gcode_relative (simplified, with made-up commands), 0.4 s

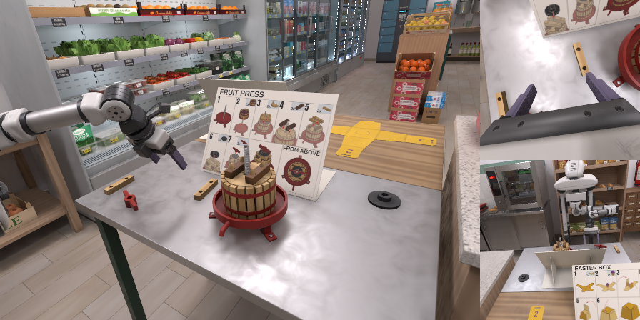R 675 119 121, 48 4 -87, 9 -100 0, 97. Camera 241 -484 449, 71 56 -43, 59 -80 -7

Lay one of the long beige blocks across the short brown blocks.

G91 G1 X-16.8 Y66.6 Z-17.4 A0.0 B0.3 C28.3 S105.4
